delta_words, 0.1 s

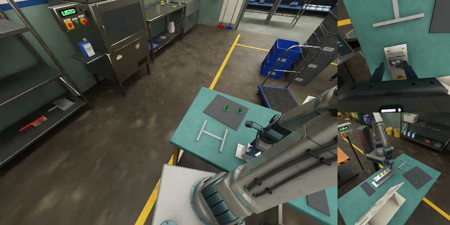R 424 595 241, 0 100 0, 57 0 82, 52. Base. Camera 688, 0 78 63, 100 0 0

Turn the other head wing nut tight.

R right 9 down 1 away 7 tipaway 0 close 1 B500500500
